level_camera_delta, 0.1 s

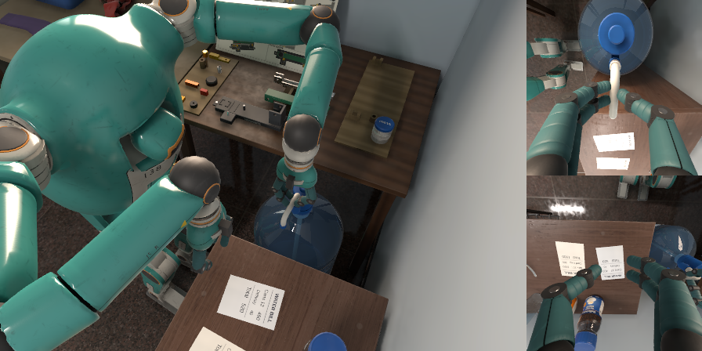R -98 691 314, 0 100 0, 33 0 94, 35, tips 0 -27 145, 12 25 147, -12 25 147. L 69 793 490, -1 100 -2, 88 0 -47, 6, tips 0 12 144, 12 -12 146, -12 -11 146. Base. Camera 963, 0 82 58, 100 0 0

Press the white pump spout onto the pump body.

R501499500500500500501t500500500i500500500m500501500 L500501501501500500494t500476487i500520491m500518491 B500500500
